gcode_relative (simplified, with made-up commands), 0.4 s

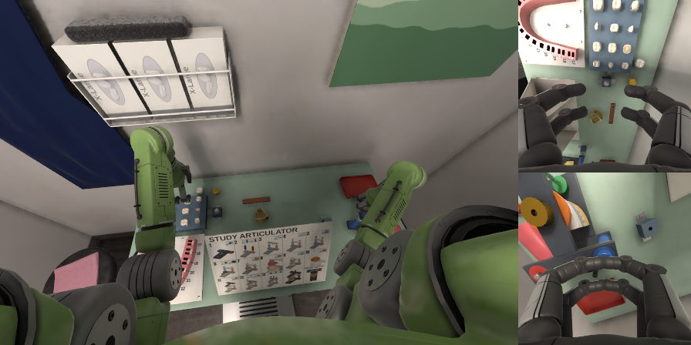R 355 -476 950, -1 0 -100, 42 91 0, 0, tips 19 -6 129, 18 4 129, -18 4 130, -18 -6 130. L 464 219 1065, 0 0 -100, 100 4 0, 49, tips 18 32 130, 18 -32 131, -18 -32 130, -18 32 131. Base. Head -7 56. Camera 103 -9 1669, 56 -7 -83, -12 -99 0

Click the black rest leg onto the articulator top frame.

T1 G91 G1 X-0.4 Y-0.7 Z7.6
T2 G91 G1 X-0.4 Y-0.2 Z0.2
